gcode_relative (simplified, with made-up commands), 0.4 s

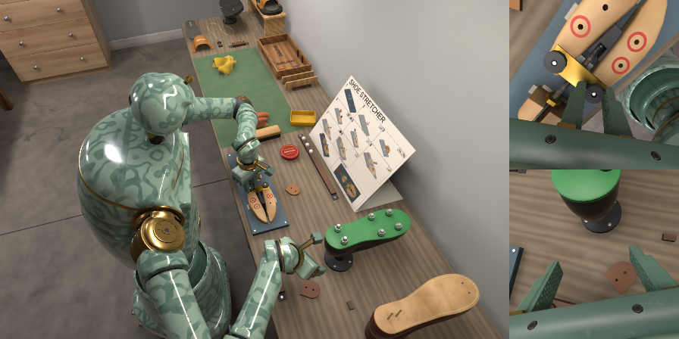R 474 -245 120, 50 29 -82, 50 -87 0, 84. L 349 82 69, 1 -1 -100, -81 -59 0, 21. Base. Camera 292 -664 1015, 7 66 -75, 99 -15 -4

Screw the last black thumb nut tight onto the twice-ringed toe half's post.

T2 G91 G1 X0.0 Y0.0 Z0.0 A0.2 B0.1 C-2.8 S36.2
